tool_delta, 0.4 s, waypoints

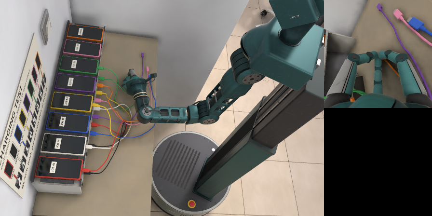R 53 1204 808, -25 54 80, 16 84 -52, 3, tips 0 -10 151, 9 5 150, -8 5 150. Base. Camera 1228, 15 87 47, 99 -17 0

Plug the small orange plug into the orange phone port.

R501501500500501501502t500498502i502502503m497502503 B500500500
